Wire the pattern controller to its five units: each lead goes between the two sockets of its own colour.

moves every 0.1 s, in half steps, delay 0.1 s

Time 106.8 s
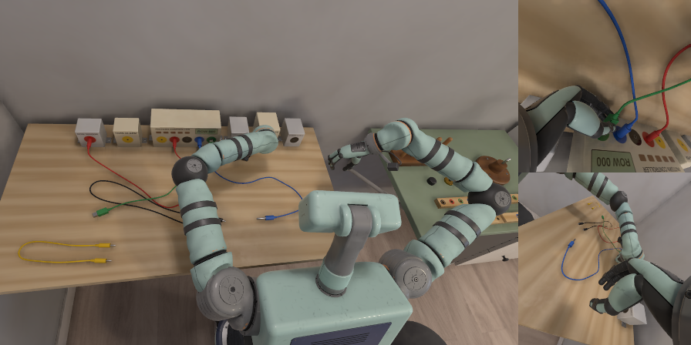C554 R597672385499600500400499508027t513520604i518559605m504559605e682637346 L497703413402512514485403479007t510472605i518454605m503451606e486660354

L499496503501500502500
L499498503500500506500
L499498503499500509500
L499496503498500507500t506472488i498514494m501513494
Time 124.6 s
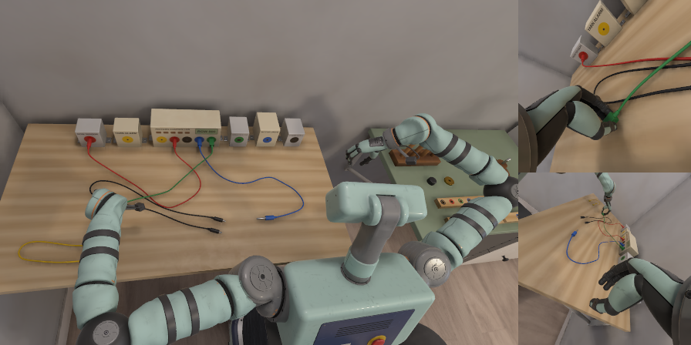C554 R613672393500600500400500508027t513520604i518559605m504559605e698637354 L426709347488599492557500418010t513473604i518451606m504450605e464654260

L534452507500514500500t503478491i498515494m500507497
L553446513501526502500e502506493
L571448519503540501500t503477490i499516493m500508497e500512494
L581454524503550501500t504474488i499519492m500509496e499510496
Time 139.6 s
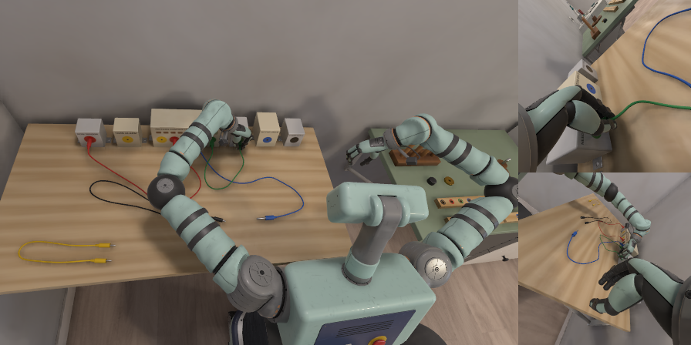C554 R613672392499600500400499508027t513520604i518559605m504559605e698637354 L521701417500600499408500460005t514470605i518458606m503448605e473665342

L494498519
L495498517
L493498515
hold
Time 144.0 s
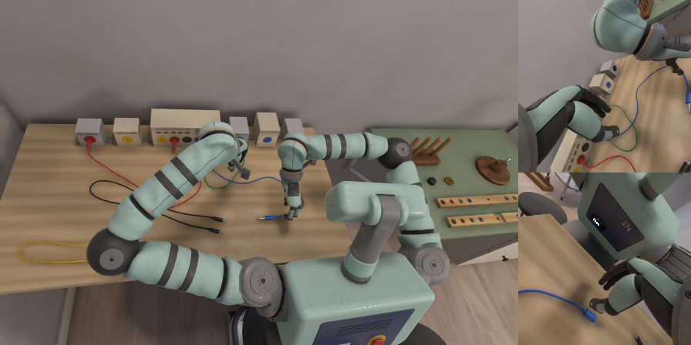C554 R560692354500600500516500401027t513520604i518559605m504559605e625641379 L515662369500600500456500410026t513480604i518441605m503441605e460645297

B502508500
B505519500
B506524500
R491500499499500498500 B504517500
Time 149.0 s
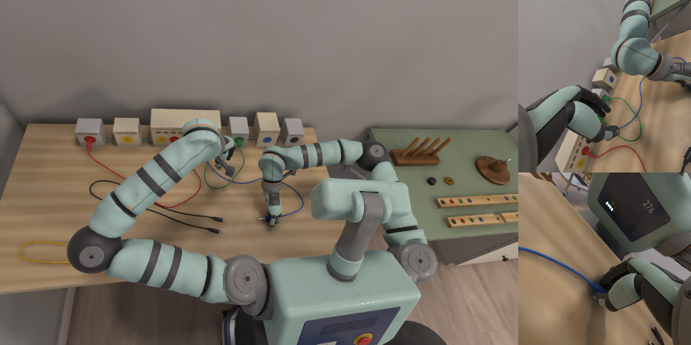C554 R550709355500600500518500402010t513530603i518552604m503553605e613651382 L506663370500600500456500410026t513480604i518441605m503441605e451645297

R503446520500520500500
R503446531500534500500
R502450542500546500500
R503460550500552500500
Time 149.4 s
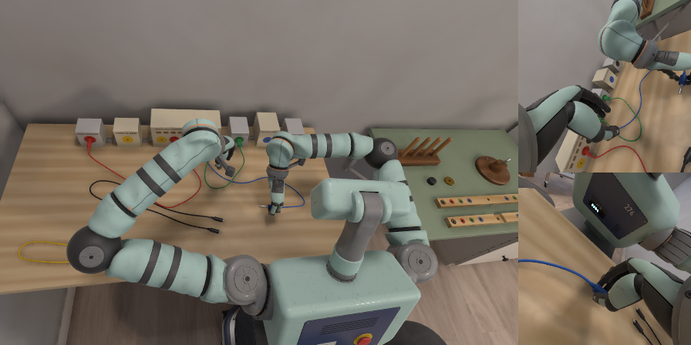C554 R550698360500600500497500400010t513530603i518552604m503553605e618646382 L506662370500600500456500410026t513480604i518441605m503441605e451645297

R502470552500554500500
R501476551500554500500
R502480552500552500500
R503486554501552502500
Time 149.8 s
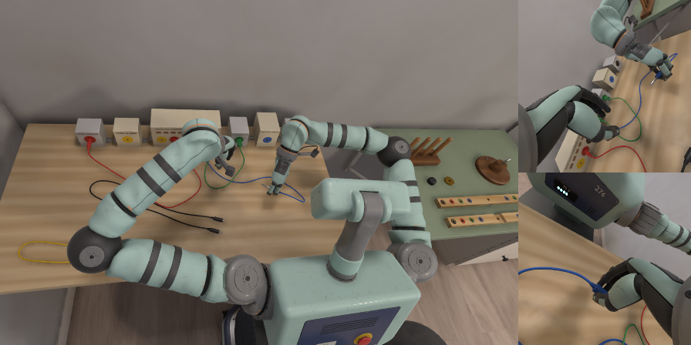C554 R550692373500600500457500410010t513530603i518552604m503553605e628644383 L506662370500600500456500410026t513480604i518441605m503441605e451645297

R501492555501554502500
R501496557500554500500
R502498559500554500500
R500502559502554499500
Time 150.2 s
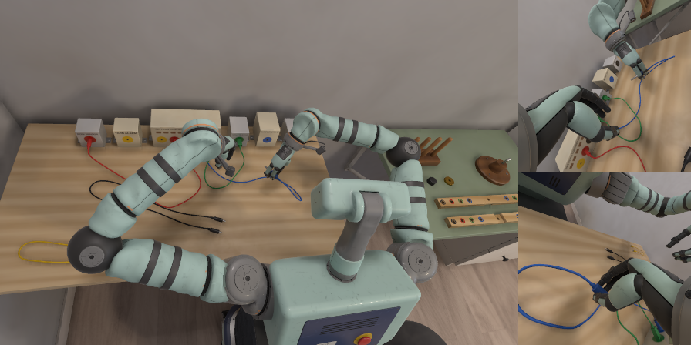C554 R550691386500600499424500435010t513530603i518552604m503553605e635644383 L506662370500600500456500410026t513480604i518441605m503441605e451645297

R501506561502554499500
R500512566501554502500e510496498
R499518568501550502500e502500499
R498526565502538499500e489516506
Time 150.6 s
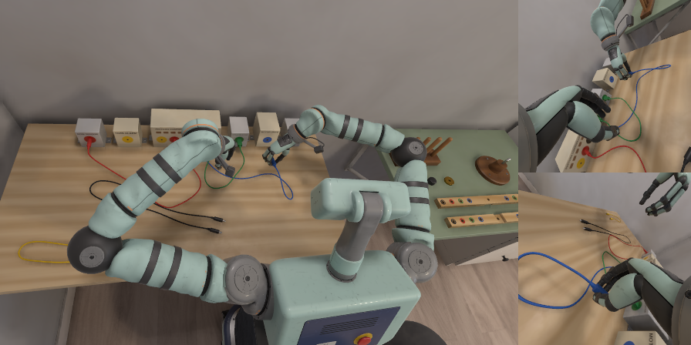C554 R550694401500600499404499471010t513530603i518552604m503553605e639643383 L506663370500600500456500410026t513480604i518441605m503441605e451645297

R498532558502524499500e482524509
R497526539e482526509
R499518522
R501508508
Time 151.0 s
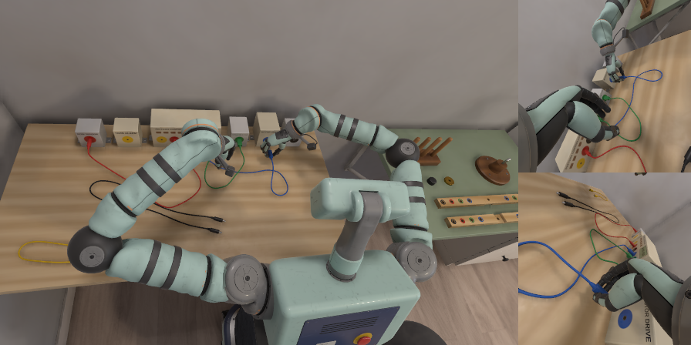C554 R549700412500600499401500486010t513530603i518552604m503553605e636646384 L506663370500600500456500410026t513480604i518441605m503441605e451645297

R502500499500502500500
hold
R503496497503500501500
hold
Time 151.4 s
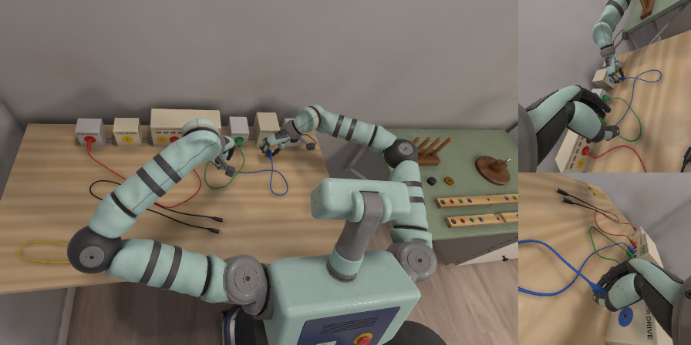C554 R549701413500600500401500487010t513530603i518552604m503553605e636647385 L506662370500600500456500410026t513480604i518441605m503441605e451645297

R502498499500500500500
hold
hold
R503496497
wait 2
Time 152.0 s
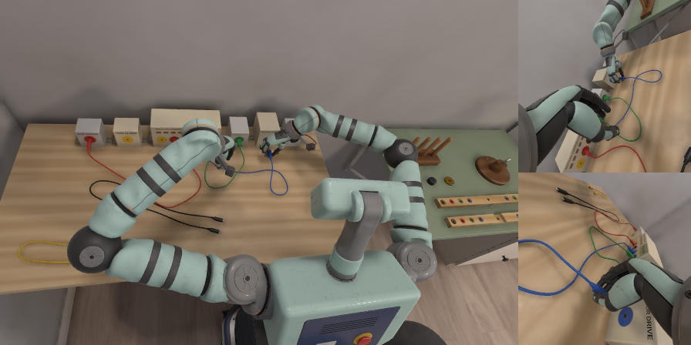C554 R549701413500600500401500487010t513530603i518552604m503553605e636647385 L506662370500600500456500410026t513480604i518441605m503441605e451645297

R503496503
R503496508
R502496510
R502498512500502500500
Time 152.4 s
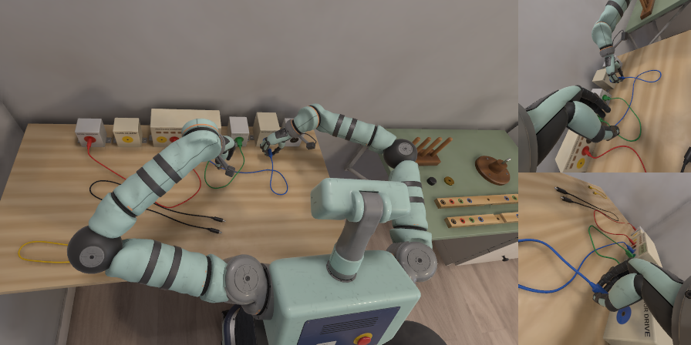C554 R549701414500600500401500487010t513530603i518552604m503553605e635648385 L506662370500600500456500410026t513480604i518441605m503441605e451645297

R502498510
R500496506
R500496506
R500496506
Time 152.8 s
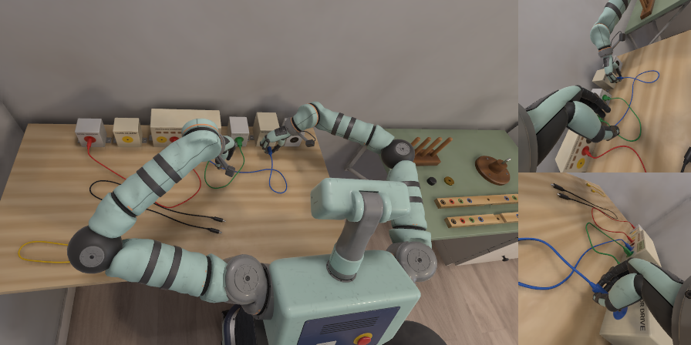C554 R549701417500600500401500488010t513530603i518552604m503553605e634648385 L506662370500600500456500410026t513480604i518441605m503441605e451645297

R500496506
R502496506
R501496504
R501496504
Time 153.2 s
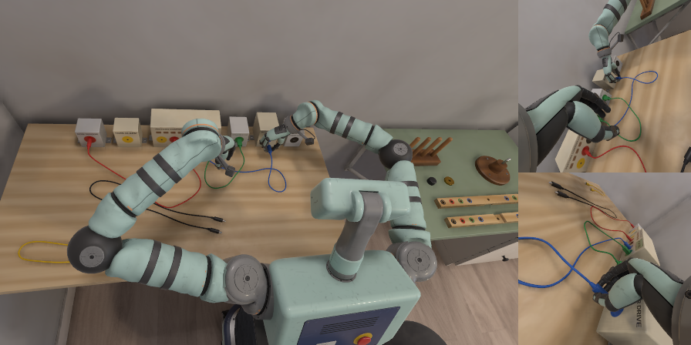C554 R548701419500600500401500488010t513530603i518552604m503553605e633649385 L506662370500600500456500410026t513480604i518441605m503441605e451645297

hold
hold
hold
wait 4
R501496502
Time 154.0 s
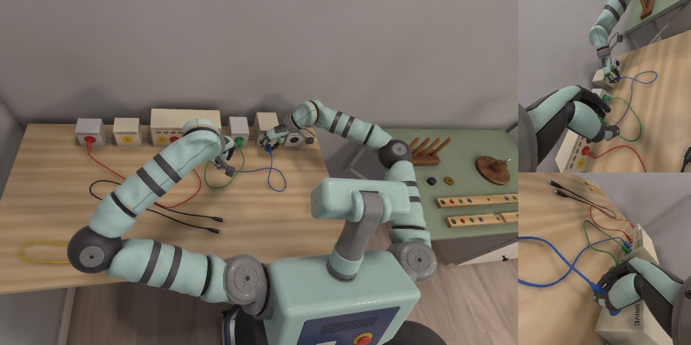C554 R548701419500600500401500488010t513530603i518552604m503553605e632649385 L506662370500600500456500410026t513480604i518441605m503441605e451645297

R499496509
R500496513
R500496513t500517493i498489496m501493498
R502496510
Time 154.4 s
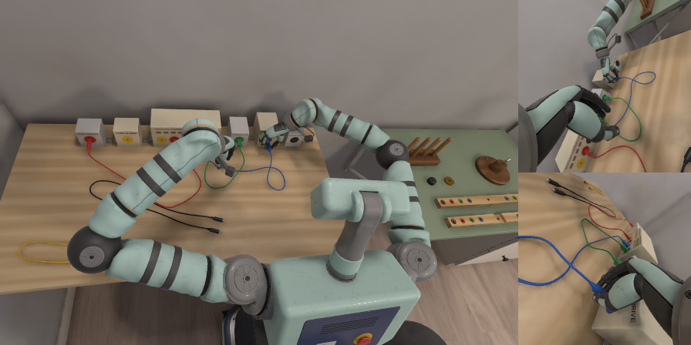C554 R548701421500600500401500488010t514530603i519552604m503553605e631650385 L506662370500600500456500410026t513480604i518441605m503441605e451645297

R502496510
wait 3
Rt500509497i500494498m500497499
Rt501500500i500499500m500499500
Rt500499500i500501500m500501500
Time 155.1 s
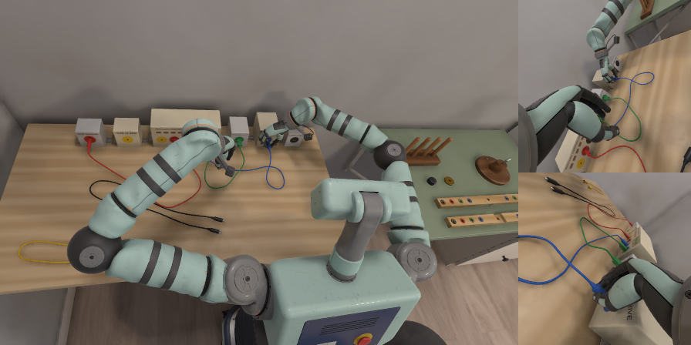C554 R547701423500600500401500487010t514530603i517552604m504553605e629651385 L506662370500600500456500410026t513480604i518441605m503441605e451645297

Rt500499500i500502500m500502500
Rt499498500i500502500m500502500
Ri500502500m500502500
hold
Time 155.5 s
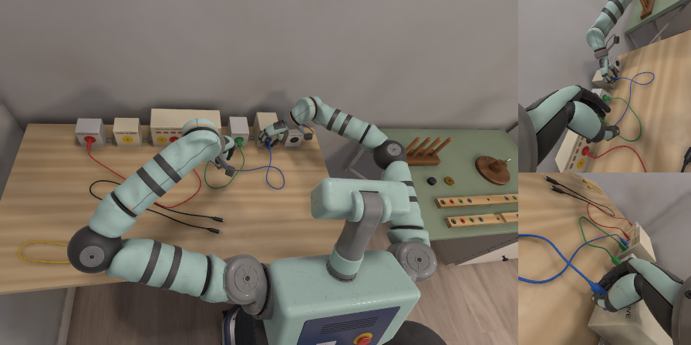C554 R547701423500600500401500488015t514527604i517555605m504555606e629651385 L506663370500600500456500410026t513480604i518441605m503441605e451645297

Rt499498500
R502498495500504500500t499497500
R504498492500508500500t499496501
R504496488500512500500i501501501
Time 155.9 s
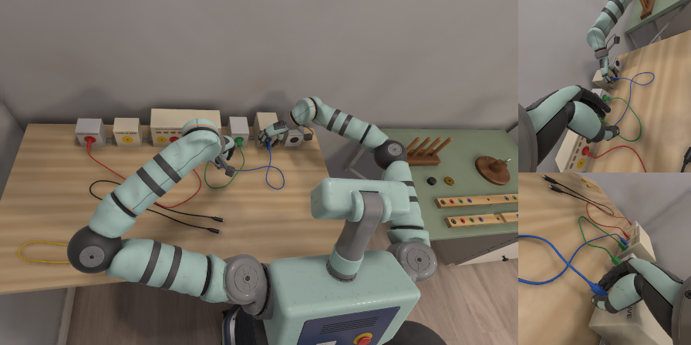C554 R547701423500600500401500490019t513525604i517556605m504556606e629651385 L506663370500600500456500410026t513480604i518441605m503441605e451645297

R504496482500518500500
R504498482501520502500
R503498484501518502500
R504496488500514500500
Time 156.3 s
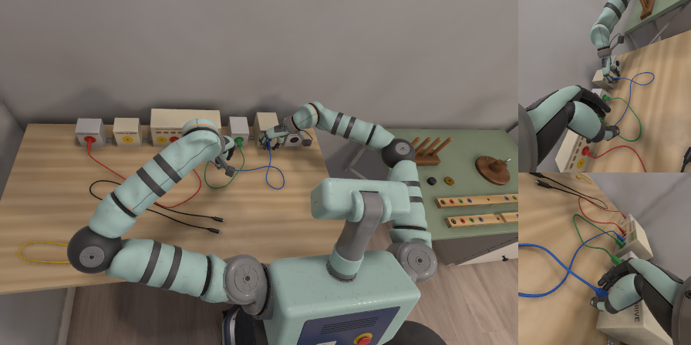C554 R548701420500600500400500503022t513522605i518557606m504556606e634647385 L506662370500600500456500410026t513480604i518441605m503441605e451645297

hold
hold
hold
Rt500505500i500494500m500494500
hold
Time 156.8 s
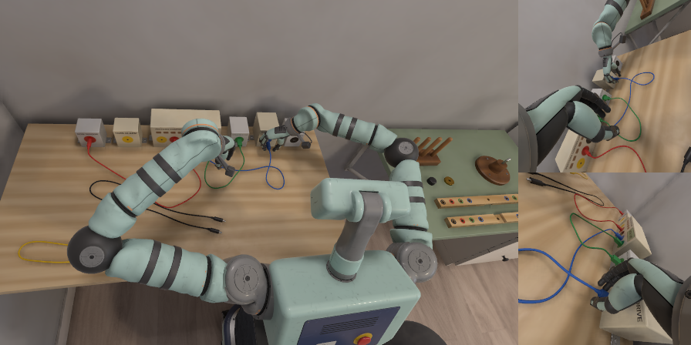C554 R548701419500600500400500507022t513522605i518557606m504557606e635645384 L506663370500600500456500410026t513480604i518441605m503441605e451645297

Rt500505500i500493500m500494500
Rt500505500i500493499m500500499
Rt500505500i500493500
Rt500505500i500494500
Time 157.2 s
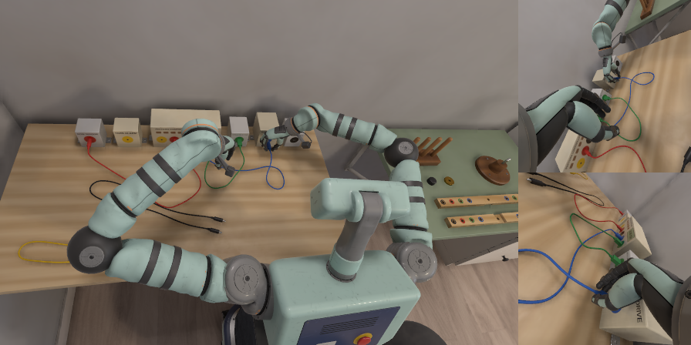C554 R548701419500600500400500507011t513528605i518549606m504553606e635645384 L506663370500600500456500410026t513480604i518441605m503441605e451645297

Rt500501500i500495500m500498500
Rt500507497i499495497m500495498
Rt501514494i499491495m500492497
Rt502522491i498486493m500490496
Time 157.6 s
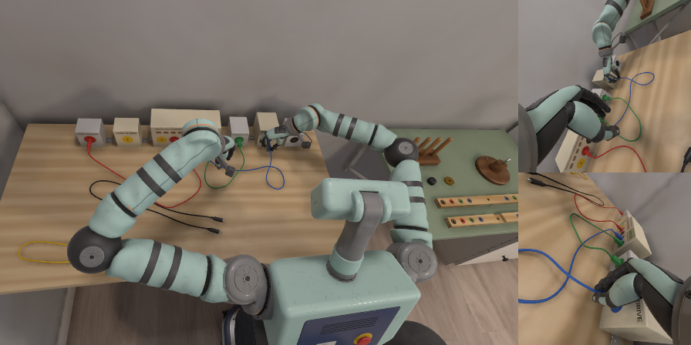C554 R548701419500600500400500507007t513530605i518545606m504554606e635645384 L506662370500600500456500410026t513480604i518441605m503441605e451645297

hold
R502498499
R502498506
R502498510
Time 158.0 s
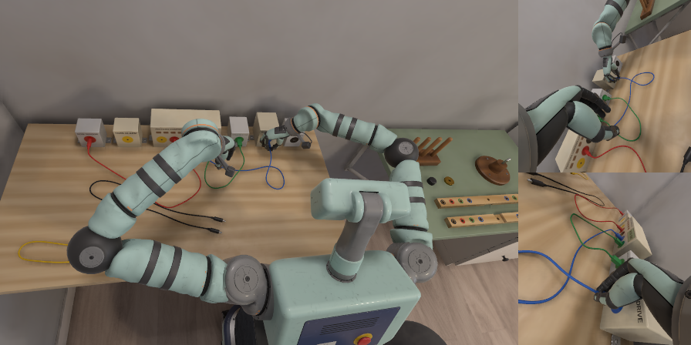C554 R548701418500600500400500507004t512532604i514543605m504552605e635646384 L506662370500600500456500410026t513480604i518441605m503441605e451645297

R500498517
R499498522
R501498525
R500498530
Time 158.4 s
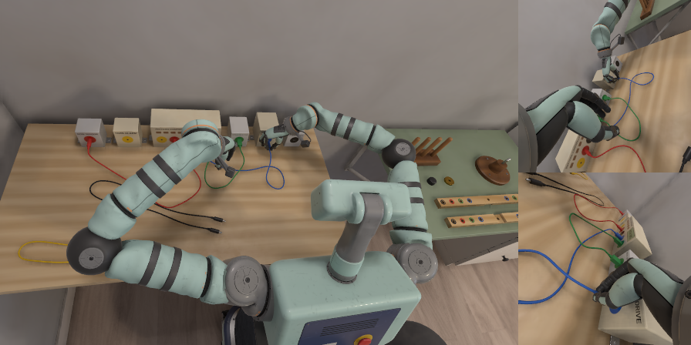C554 R547701420500600499400500507004t513531605i515542605m504551605e633647384 L506662369500600501456501410026t513480604i518441605m503441605e451645297

R501498525
R502498523
R502500525
hold
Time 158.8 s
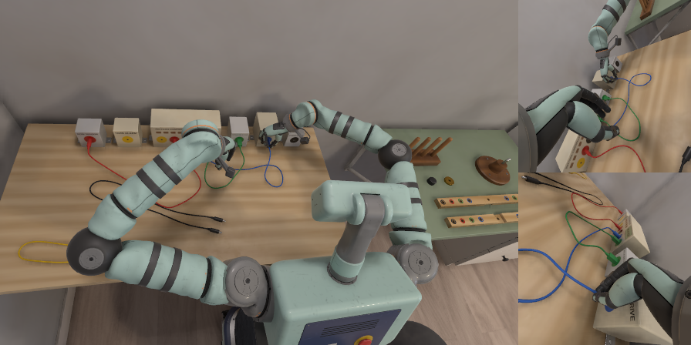C554 R547700422500600499400500506003t513530605i515541604m504551605e630649385 L506662369500600501456501410026t513480604i518441605m503441605e451645297

Rt501520492i501492496
Rt501515495i501496498m500496499
Rt500510497i501499500m500498500
R507502514t499508498i500501501m500499500
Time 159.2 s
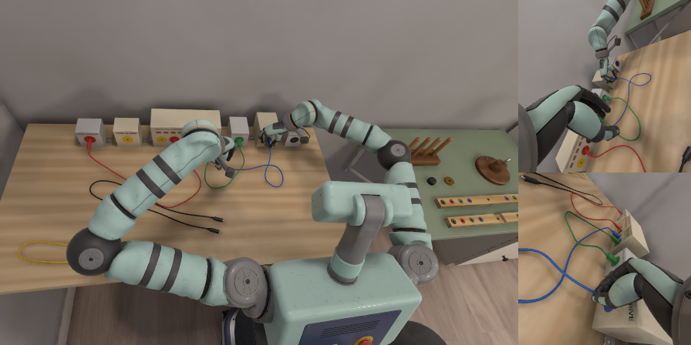C554 R546700422500600499400500507004t515529605i517540604m504550605e630649385 L506662369500600501456501410026t513480604i518441605m503441605e451645298

R509502501t498502499i501508502m500503500
R508502493t497494499i500514501m500506499
R509498488t498491499i500515500m500507499
R506482487t498490500i500514500m500506500
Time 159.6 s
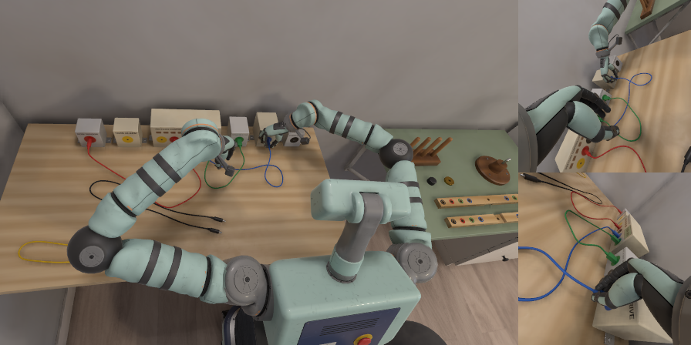C554 R547701422500600500400500507010t514529605i518547605m504554605e632648385 L506663370500600500456500410026t513480604i518441605m503441605e451645298

R502458489t499494500i500507500
R497442492t500498500i500502500m500501500
R490434497
R489440500m500499500
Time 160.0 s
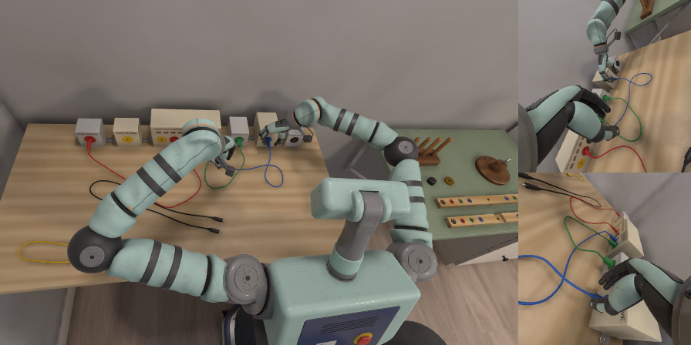C554 R547694421500600500400500507027t512520604i518560605m504560605e633643383 L506662370500600501456500410026t513480604i518441605m503441605e451645297

R489450500
R493466498
R499482498
R501492497
